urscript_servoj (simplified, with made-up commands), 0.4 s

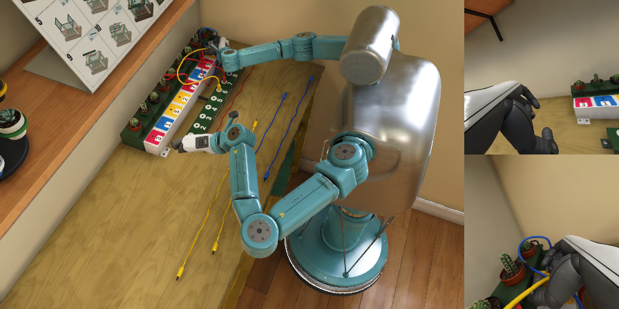R joints 76 18 -72 56 -2 -82 163, 763 -297 874, 86 -11 -51, -12 -99 0, 12, tips 18 28 106, 17 66 108, 6 43 74. L joints 80 65 -67 131 32 -81 103, 556 266 976, 41 -23 -88, -81 -53 -24, 27, tips 16 -18 106, 16 -76 108, 6 -44 74. Torso joints 224. Base. Camera 129 935 2035, 23 -54 -81, -92 -39 0
right: servoj([1.3228, 0.3167, -1.2522, 0.9746, -0.0420, -1.4237, 2.8516])
right: rq_move(224)
right: set_thumb([0.018, 0.028, 0.106])
right: set_index([0.017, 0.066, 0.108])
right: set_middle([0.006, 0.043, 0.074])
left: servoj([1.4025, 1.1320, -1.1655, 2.2847, 0.5651, -1.4194, 1.7902])
left: rq_move(183)
left: set_thumb([0.016, -0.018, 0.106])
left: set_index([0.016, -0.076, 0.108])
left: set_middle([0.006, -0.044, 0.074])
set_torso([0.224])
set_base([0.000, 0.000, 0.0000])

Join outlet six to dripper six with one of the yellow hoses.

right: servoj([1.2855, 0.1941, -1.1754, 0.7884, -0.2088, -1.4255, 2.9656])
right: set_middle([0.006, 0.044, 0.074])
left: servoj([1.4039, 1.1321, -1.1644, 2.2836, 0.5677, -1.4187, 1.7888])
left: rq_move(182)
left: set_thumb([0.016, -0.018, 0.107])
left: set_index([0.017, -0.076, 0.108])
